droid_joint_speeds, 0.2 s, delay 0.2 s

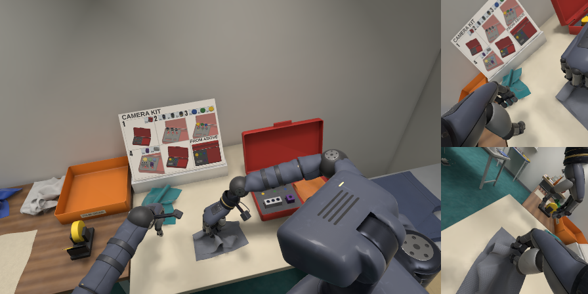R joints 89 15 -107 84 107 -37 -25, 510 86 51, 0 1 -100, 9 100 1, 0, tips 18 49 120, 24 59 125, 4 55 123, -13 53 122, -28 55 110. L joints 76 64 -77 109 65 -60 33, 567 266 133, 2 0 -100, -96 28 -2, 44, tips 15 -17 124, 21 -76 125, 4 -76 125, -13 -77 122, -28 -78 109. Torso joints 648. Base. Camera -77 249 977, 72 -26 -64, -39 -92 -7

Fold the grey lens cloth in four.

[0.12, 0.00, -0.09, 0.03, 0.13, 0.05, -0.02, 1.00, 0.000, 0.000, 0.000, 0.000, 0.000, 0.000, 0.000, 0.000, 0.000, 0.000, -0.005, 0.000, 0.000, 0.000, 0.000, 0.04, 0.00, 0.02, 0.00, 0.04, -0.04, -0.02, 0.54, 0.000, 0.000, 0.000, 0.000, 0.000, 0.000, 0.000, 0.000, 0.000, 0.000, 0.000, 0.000, 0.000, 0.000, 0.000, -0.020, 0.000, 0.000, 0.00]
